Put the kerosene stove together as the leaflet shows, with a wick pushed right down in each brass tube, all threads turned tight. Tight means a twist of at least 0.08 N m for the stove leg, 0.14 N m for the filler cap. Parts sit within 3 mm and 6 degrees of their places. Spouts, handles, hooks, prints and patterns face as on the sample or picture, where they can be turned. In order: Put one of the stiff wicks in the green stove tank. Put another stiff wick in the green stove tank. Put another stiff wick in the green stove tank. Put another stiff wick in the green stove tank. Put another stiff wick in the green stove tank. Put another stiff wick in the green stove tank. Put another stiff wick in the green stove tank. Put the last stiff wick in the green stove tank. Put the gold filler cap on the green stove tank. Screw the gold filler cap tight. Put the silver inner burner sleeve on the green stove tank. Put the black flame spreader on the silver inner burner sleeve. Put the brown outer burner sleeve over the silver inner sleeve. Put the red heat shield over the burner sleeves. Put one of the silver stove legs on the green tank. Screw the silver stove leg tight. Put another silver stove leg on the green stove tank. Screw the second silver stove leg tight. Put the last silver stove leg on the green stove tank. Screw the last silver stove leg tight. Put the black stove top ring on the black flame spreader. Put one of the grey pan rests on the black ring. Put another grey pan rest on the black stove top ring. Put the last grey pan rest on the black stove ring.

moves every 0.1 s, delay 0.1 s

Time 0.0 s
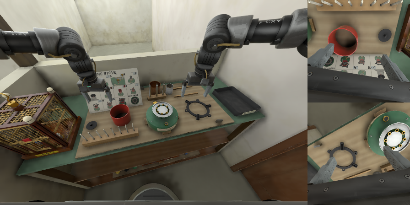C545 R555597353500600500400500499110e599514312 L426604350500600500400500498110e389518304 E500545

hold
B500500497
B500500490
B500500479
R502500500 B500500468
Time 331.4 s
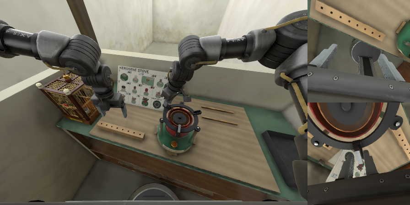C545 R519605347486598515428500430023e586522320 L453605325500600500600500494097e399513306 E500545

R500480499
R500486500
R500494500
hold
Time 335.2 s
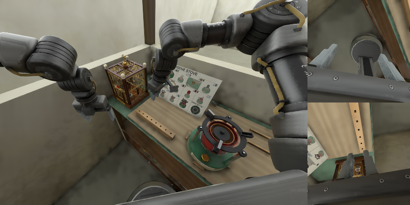C547 R488598348482598511449500414023e560518337 L430604309500600500598500520097e382513277 E485546

E372510
E395508
E431505
hold
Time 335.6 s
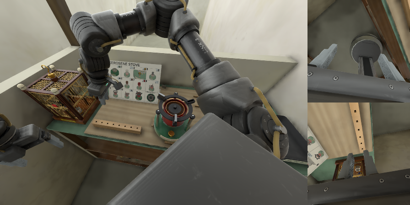C549 R428597324479598500500500400023e496517351 L399604260500600500574500567097e374512208 E454549

hold
hold
hold
hold
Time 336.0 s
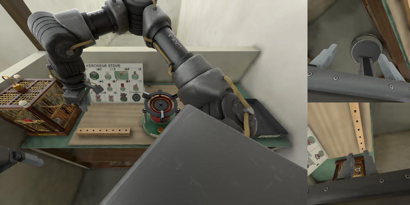C549 R424597320479598499506500400023e490517351 L397604255500600500570500571097e375512202 E451549

hold
R503499505501497500505
R507499512502492501500
R514498525505484502500
R521497537508477503500
R529495552511468503500
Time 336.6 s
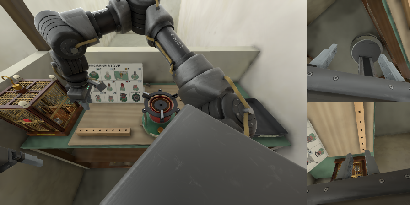C549 R427597326478597500519504402028e497517356 L397604255500600500570500571097e376512202 E451549

R534494560513462504500e556497524
R537494566515458503500
R537494567516457503500
R538494568518457502500
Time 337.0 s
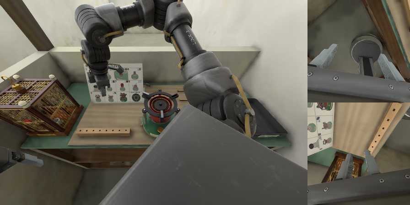C549 R439595349472596504563522425028e519517365 L397604255500600500570500571097e375512202 E451549

R537494567518457502500e558506511
R538493568519457501500
R537493567520458501500
R538493568521458500500
